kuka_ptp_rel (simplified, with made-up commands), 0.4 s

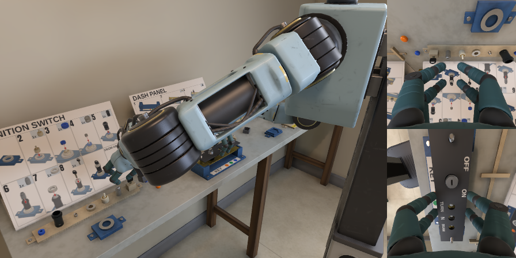R joints 1 -4 -10 98 -3 -99 24, 404 -160 890, 0 0 -100, 97 -25 0, 51, tips 18 -33 131, 19 34 131, -19 34 131, -19 -33 131. L joints 48 56 -79 98 41 -43 -48, 542 241 951, 52 -14 -84, 26 96 0, 19, tips 19 18 131, 19 -18 131, -19 -17 131, -19 18 131. Torso joints 877. Base. Camera -19 731 1454, 47 -77 -44, -85 -52 1

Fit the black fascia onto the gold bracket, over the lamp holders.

R: PTP_REL {A1 0.06, A2 -0.01, A3 0.00, A4 -0.06, A5 0.00, A6 -0.01, A7 0.00}
R: GRIP(60.3)
R: SET_thumb({thumb_x 0.0, thumb_y -17.0, thumb_z 1.8})
R: SET_index({index_x 0.0, index_y 23.9, index_z 3.8})
R: SET_middle({middle_x 0.0, middle_y 24.1, middle_z 3.6})
R: SET_ring({ring_x 0.0, ring_y -25.0, ring_z 4.0})
